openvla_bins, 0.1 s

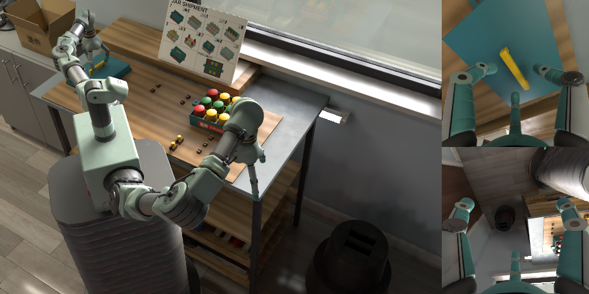R 70 82 1403, 2 70 72, -32 -68 66, 142, tips 0 -82 147, 71 41 147, -71 41 147. L -591 -403 2307, 2 70 72, -82 -40 41, 69, tips 0 42 146, 37 -21 146, -37 -21 146. Base. Camera 2340, -2 -70 -72

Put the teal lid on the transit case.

128 128 128 128 128 128 255 128 128 128 128 128 128 128 128 128 129 134 134 128 128 128 116 128 126 128 125 129 128 131 129 128 128 128 128
